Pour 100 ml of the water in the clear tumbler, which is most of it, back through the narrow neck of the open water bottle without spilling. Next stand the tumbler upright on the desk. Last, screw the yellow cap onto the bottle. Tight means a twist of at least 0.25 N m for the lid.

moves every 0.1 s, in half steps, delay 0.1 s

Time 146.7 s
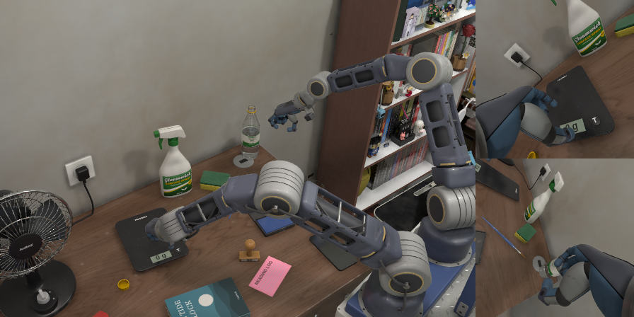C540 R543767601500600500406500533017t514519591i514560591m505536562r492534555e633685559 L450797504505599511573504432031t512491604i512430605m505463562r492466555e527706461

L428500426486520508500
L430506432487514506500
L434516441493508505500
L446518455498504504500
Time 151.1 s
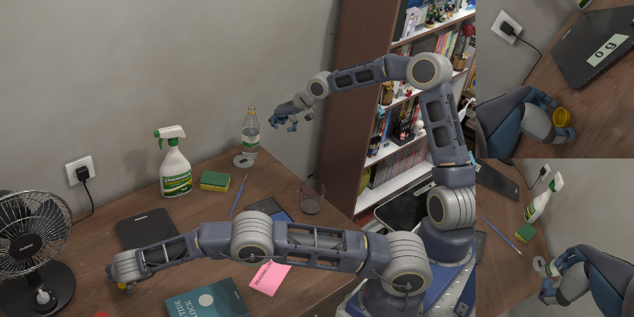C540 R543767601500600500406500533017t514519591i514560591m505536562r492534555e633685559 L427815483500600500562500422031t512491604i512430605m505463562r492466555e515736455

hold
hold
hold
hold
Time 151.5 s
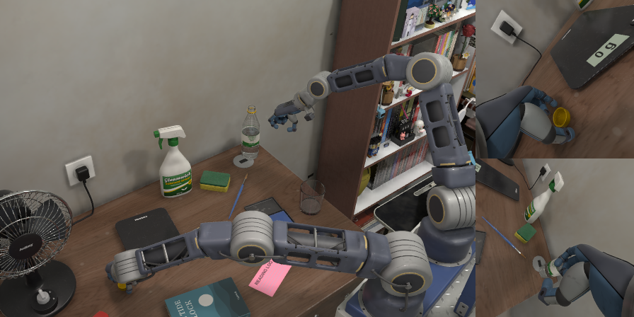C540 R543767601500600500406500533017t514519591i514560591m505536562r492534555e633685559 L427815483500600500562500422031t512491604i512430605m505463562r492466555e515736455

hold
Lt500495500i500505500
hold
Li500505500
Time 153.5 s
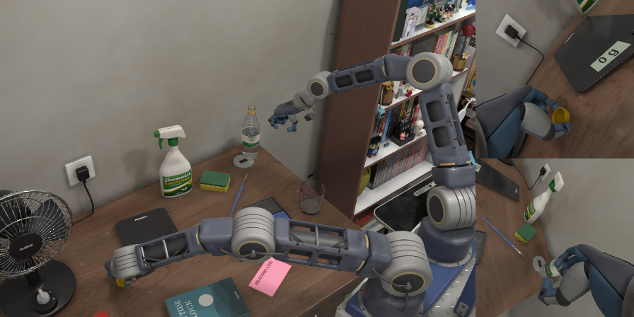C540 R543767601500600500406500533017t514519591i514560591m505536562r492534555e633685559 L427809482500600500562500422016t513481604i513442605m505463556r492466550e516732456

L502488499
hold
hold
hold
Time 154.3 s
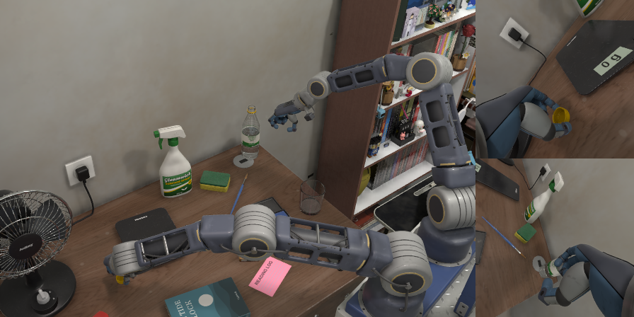C540 R543767601500600500406500533017t514519591i514560591m505536562r492534555e633685559 L427808483500600500562500422016t513482604i512442605m505463555r492465549e516731456

hold
hold
hold
hold
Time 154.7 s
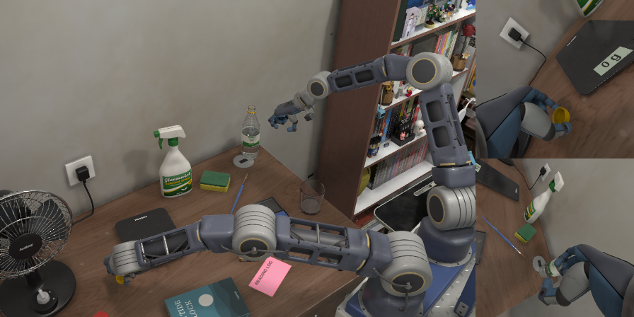C540 R543767601500600500406500533017t514519591i514560591m505536562r492534555e633685559 L427808483500600500562500422016t513482604i512442605m505463555r492465549e516731456

hold
hold
hold
hold
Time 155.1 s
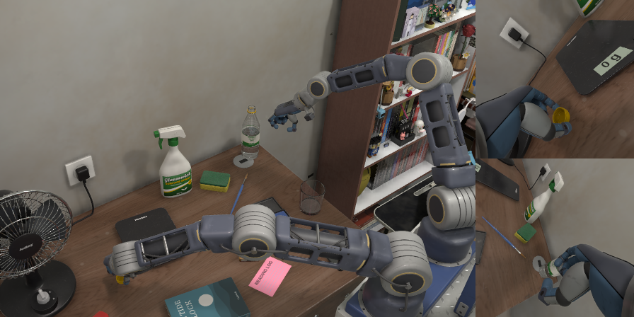C540 R543767601500600500406500533017t514519591i514560591m505536562r492534555e633685559 L427808483500600500562500422016t513482604i512442605m505463555r492465549e516731456

hold
hold
hold
hold
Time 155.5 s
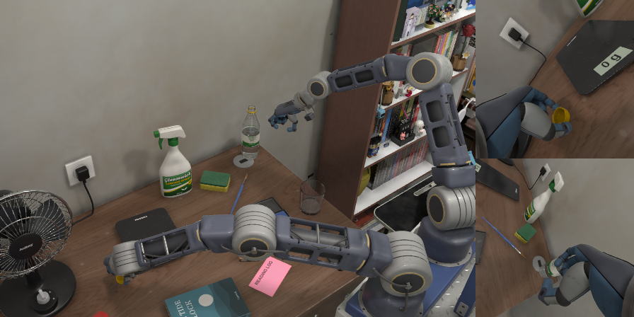C540 R543767601500600500406500533017t514519591i514560591m505536562r492534555e633685559 L427808483500600500562500422016t513482604i512442605m505463555r492465549e516731456

hold
hold
Lt499493499r500499500
hold
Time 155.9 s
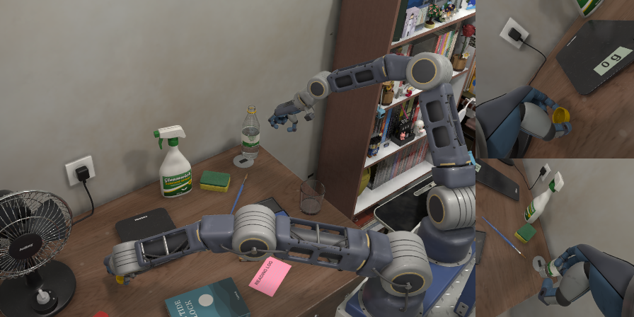C540 R543767601500600500406500533017t514519591i514560591m505536562r492534555e633685559 L427808483500600500562500422016t513482604i512442605m505463555r492465549e516731456

hold
hold
hold
hold
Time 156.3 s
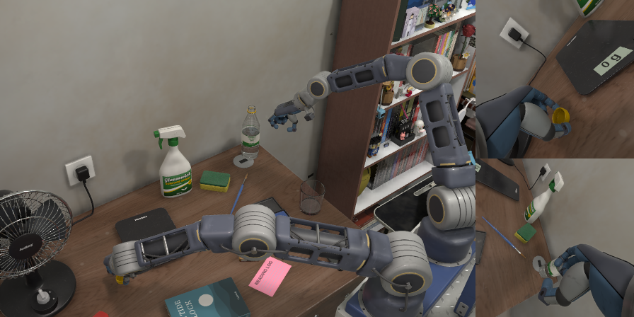C540 R543767601500600500406500533017t514519591i514560591m505536562r492534555e633685559 L427808483500600500562500422016t512482604i512442605m505463555r492464549e516731456

hold
hold
hold
hold
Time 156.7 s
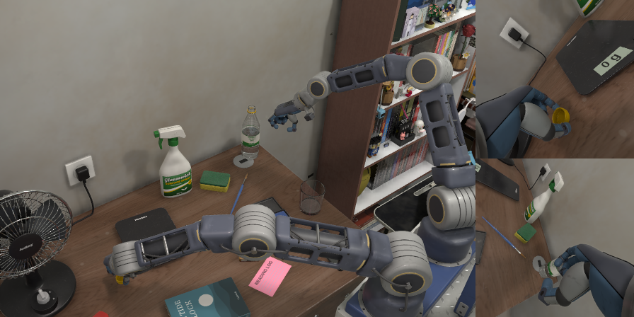C540 R543767601500600500406500533017t514519591i514560591m505536562r492534555e633685559 L427808483500600500562500422016t512482604i512442605m505463555r492464549e516731456

hold
hold
hold
hold
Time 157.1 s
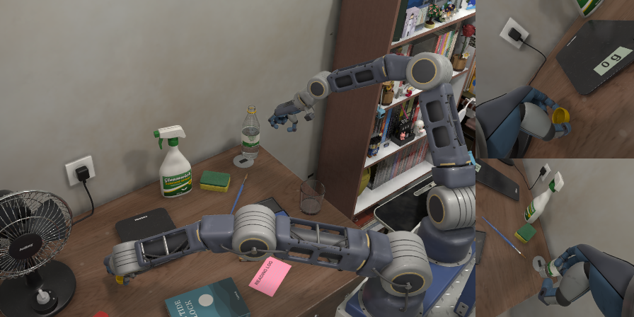C540 R543767601500600500406500533017t514519591i514560591m505536562r492534555e633685559 L427808483500600500562500422016t512482604i512442605m505463555r492464549e516731456

Lt502493499
hold
hold
hold
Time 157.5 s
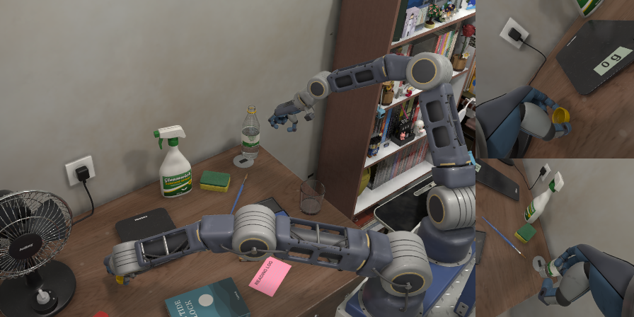C540 R543767601500600500406500533017t514519591i514560591m505536562r492534555e633685559 L427808483500600500562500422016t513482604i512442605m505463555r492464549e516731456

hold
hold
hold
hold
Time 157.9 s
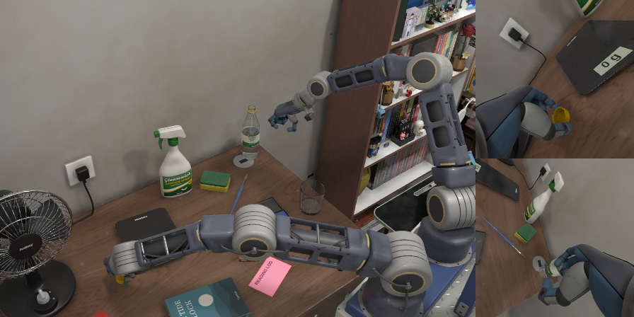C540 R543767601500600500406500533017t514519591i514560591m505536562r492534555e633685559 L427808483500600500562500422016t513482605i512442605m505463555r492464549e516731456

hold
hold
hold
hold
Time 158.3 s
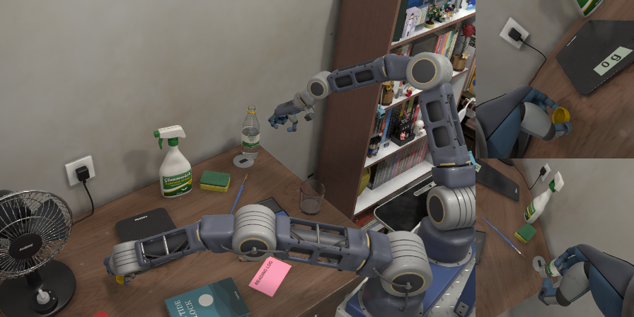C540 R543767601500600500406500533017t514519591i514560591m505536562r492534555e633685559 L427808483500600500562500422016t513482605i512442605m505463555r492464549e516731456

hold
Lt499493499
hold
hold
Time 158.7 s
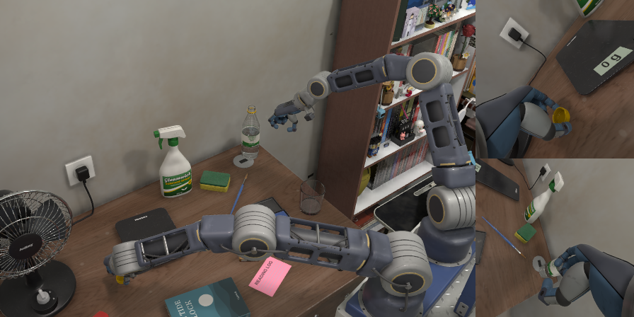C540 R543767601500600500406500533017t514519591i514560591m505536562r492534555e633685559 L427808483500600500562500422016t513482605i512442605m505463555r492464549e516731456

hold
hold
hold
hold
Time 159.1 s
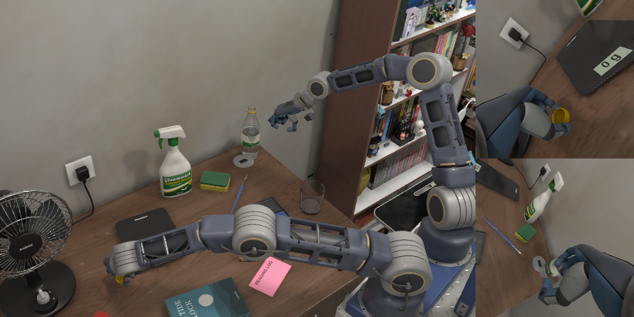C540 R543767601500600500406500533017t514519591i514560591m505536562r492534555e633685559 L427808483500600500562500422016t512482605i512442605m505463555r492464549e516731456

hold
hold
hold
hold
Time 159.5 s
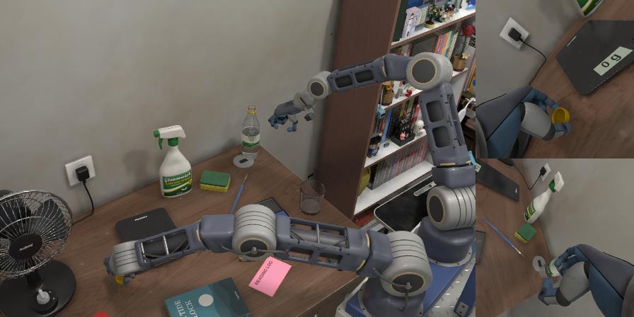C540 R543767601500600500406500533017t514519591i514560591m505536562r492534555e633685559 L427808483500600500562500422016t512482605i512442605m505463555r492464549e516731456

Rt500499503i500503504m500500503
Rt500492510i501511511m499503517
Rt500481513i501522513m499517534
Rt501474510i505522509m500545539 Lt501493499
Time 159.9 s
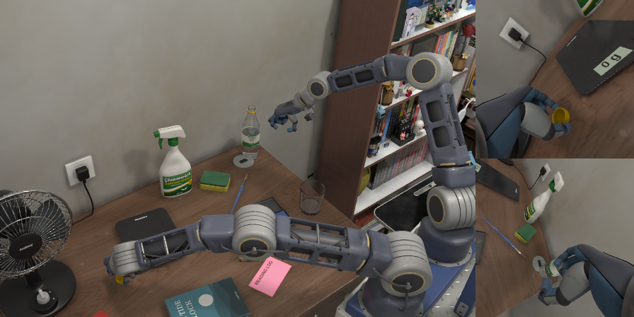C540 R543767601500600500406500533024t514515597i514567599m504536572r492534555e633685559 L427808483500600500562500422016t512482605i512442605m505463555r492464549e516731456

Rt500478504i505517503m501546527
Rt498487499i503506500m501533511
Rt498495499i502504500m501519501
Rm500509499
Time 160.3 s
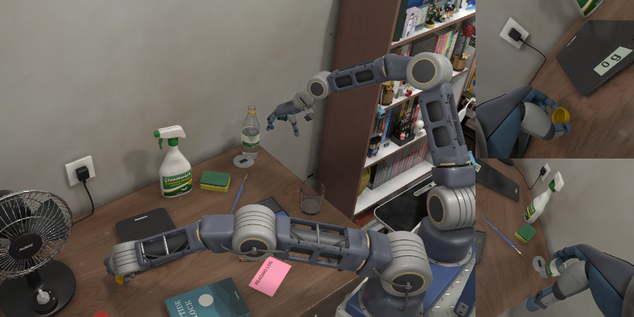C540 R543767601500600500406500533080t514491604i518587605m505580606r492534555e633685559 L427808483500600500562500422016t512482605i512442605m505463555r492464549e516731456

Rm500506499
hold
hold
Rt500505501i501495500m500494500 L512492506502498503500
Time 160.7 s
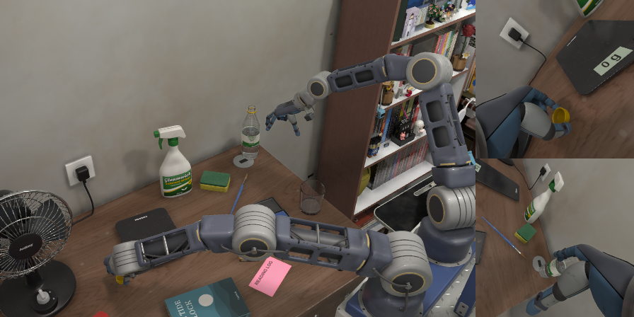C540 R543767601500600500406500533081t513489603i519588605m505589605r492534555e633685559 L427808483500600500562500422016t512482605i512442605m505463555r492464549e516731456

Rt500512501i501488500m500488500 L524486513506494505500
Rt500514501m500488500 L540474526510490510500
Rt500513500i500493499m500488500 L554466535514486512500
Rt500510500i500493499m500493500 L557466536514486512500
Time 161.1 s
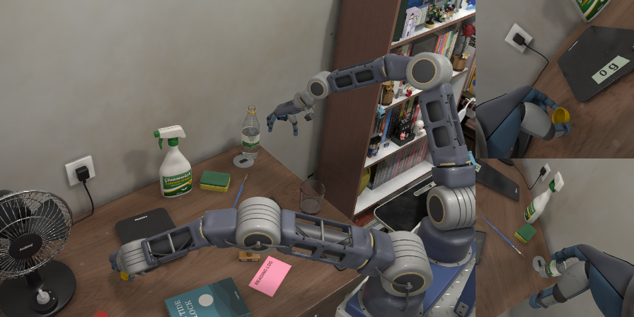C540 R543767601500600500406500533063t513501605i520576606m505578605r492534555e633685559 L433804487494600505566508426016t512482605i512442605m505463555r492464549e521716451

Rt500505500i500498500 L551472530511488512500t501492498i501508498e526448457
Rt500503500i500497500m500497500 L546476527510490510500m500499499r500500499e519470443
Rt500504500 L546480527510490510500e512498413
Rt500508500i500497500m500497500r500500498 L542482525509490509500e506530391
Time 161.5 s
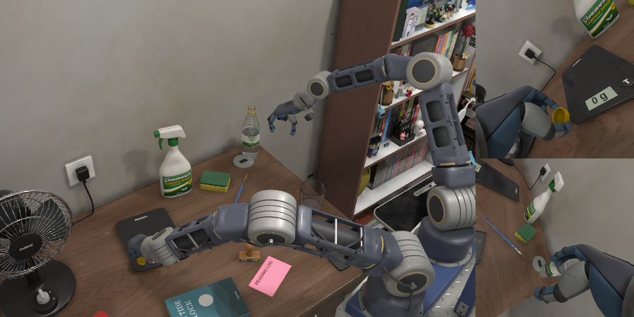C540 R543767601500600500406500533052t513508604i520572605m505572605r492534555e633685559 L442799493486598512571518432016t512482604i512442605m505463555r492464549e525709443

Rt500502500i500498500m500499500r499500500 L539478524507492507500m500500499e503552393
Rt500506500i500496500m500496500r500500499 L533472523509492509500t501493499i501506499e504554412
Rt500496500i500499500m500499500r500500501 L533474523510492510500e503550434
L541472530513490508500m500500501e503546449
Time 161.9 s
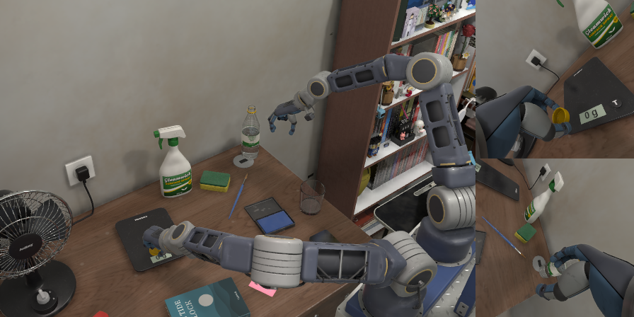C540 R543766601500600500406500533043t513514605i520569605m505569605r491534555e633685559 L451794499478596517575528440017t513482604i512442605m505462554r492464548e527720418

R502498496496498505500 L554468538517486503500i501507499e502542462
R500496493490496510500 L557466543520484493500e502524479
R498494490485492513500 L553468541520486483500e500502497
R495492486481488518500 L548472540522490475500i501508498e500490507
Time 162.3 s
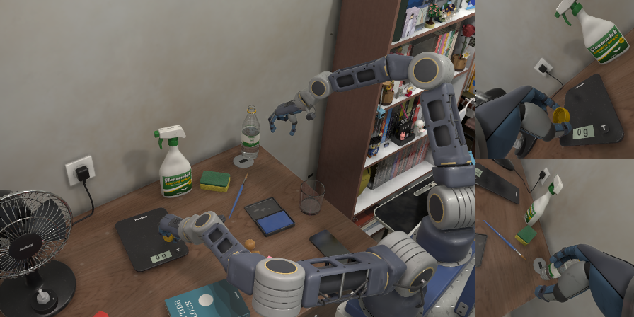C540 R543766600497600496405498532047t513510605i520569605m505569605r492534555e635686561 L460788507475594525580534450017t513481604i512442606m505462554r492464548e527725412

R495492486476486522500 L545474539522490472500t501492499i501509498e500488510
R494492485474486523500 L544476538521490471500m500500499e500488510
R494490485474486523500 L545476537519490472500i501508498e499492508
R494490485474486523500 L545476537520490473500
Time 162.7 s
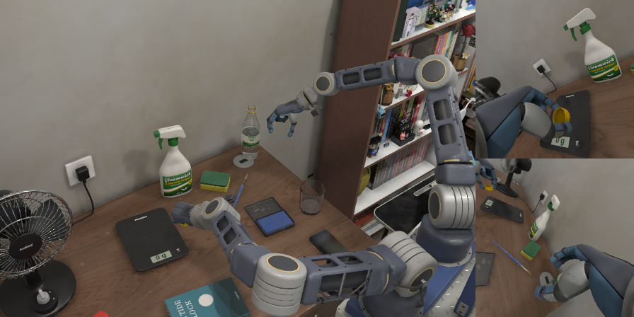C540 R540765596482596477403487523047t513509605i520569605m505569605r492534555e647700575 L472782516494592540590522463017t513482605i512442605m505462554r492464548e527723414

R494492485474486523500 L544476538522490472500
R493494483474486523500 L544476538522490472500t500493499i501506499
R491494484474486523500 L545476537521490471500e493510507
R493494483476486522500 L545476537521490471500m500500501e492516506
